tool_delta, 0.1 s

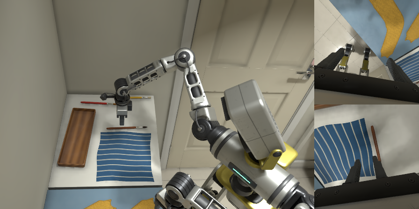R -69 1057 954, 0 100 0, -8 0 100, 31. L 128 918 413, 0 100 0, -67 0 75, 110. Base. Camera 1170, 7 70 71, 100 -9 0

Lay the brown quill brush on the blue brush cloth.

R484521536500500496500 L500500500 B500500500
